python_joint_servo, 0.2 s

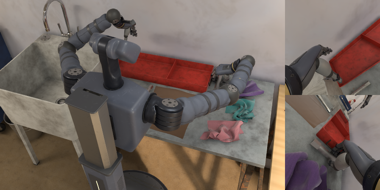R joints 74 32 -69 35 117 -83 -105, 665 -263 25, 17 15 -97, -16 98 12, 20, tips 16 31 123, 20 67 125, 4 66 125, -12 65 121, -27 64 109. L joints 78 50 -51 109 62 -97 46, 561 244 235, 0 0 -100, -100 0 0, 96, tips 15 12 123, 21 -106 124, 4 -106 125, -13 -107 122, -28 -104 102. Torso joints 608. Base. Camera -632 -558 1141, 62 39 -68, 48 -87 -6
right.servo_j([1.288, 0.550, -1.197, 0.611, 2.047, -1.456, -1.837])
right.gripper.move(0.020)
right.move_thumb(0.016, 0.031, 0.123)
right.move_index(0.020, 0.067, 0.125)
right.move_middle(0.004, 0.066, 0.125)
right.move_ring(-0.012, 0.065, 0.121)
right.move_little(-0.027, 0.064, 0.109)
left.servo_j([1.357, 0.880, -0.889, 1.897, 1.077, -1.686, 0.805])
left.gripper.move(0.096)
left.move_thumb(0.015, 0.012, 0.123)
left.move_index(0.021, -0.106, 0.124)
left.move_middle(0.004, -0.106, 0.125)
left.move_ring(-0.013, -0.107, 0.122)
left.move_little(-0.028, -0.104, 0.102)
torso.move(0.608)
base.move(0.000, 0.000, 0.000)

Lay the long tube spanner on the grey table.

right.servo_j([1.308, 0.594, -1.184, 0.686, 2.042, -1.467, -1.776])
right.gripper.move(0.006)
right.move_thumb(0.017, 0.055, 0.114)
right.move_index(0.020, 0.051, 0.120)
right.move_middle(0.004, 0.058, 0.122)
right.move_ring(-0.012, 0.063, 0.121)
right.move_little(-0.027, 0.063, 0.109)
left.servo_j([1.357, 0.880, -0.889, 1.898, 1.077, -1.687, 0.806])
